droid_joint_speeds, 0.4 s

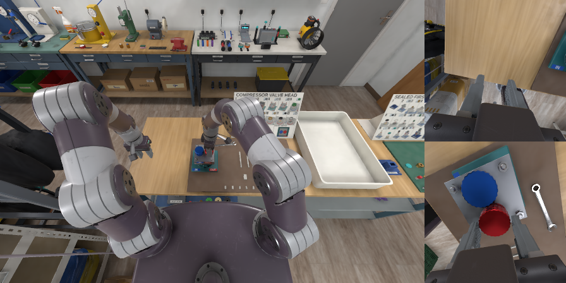R joints -26 38 30 77 1 36 -52, 456 10 149, -1 0 -100, 98 -21 -1, 54. L joints 22 15 31 103 1 29 -21, 388 320 216, 2 0 -100, 4 -100 0, 37. Torso joints 856. Base. Head 0 55. Camera 15 2 861, 57 0 -82, 0 -100 0

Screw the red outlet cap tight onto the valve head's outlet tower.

[0.01, 0.07, -0.04, -0.08, 0.00, 0.07, -1.83, 0.43, 0.00, 0.00, 0.00, 0.00, 0.00, 0.00, 0.00, 0.60, 0.000, 0.000, 0.000, 0.000, 0.00, 0.00]
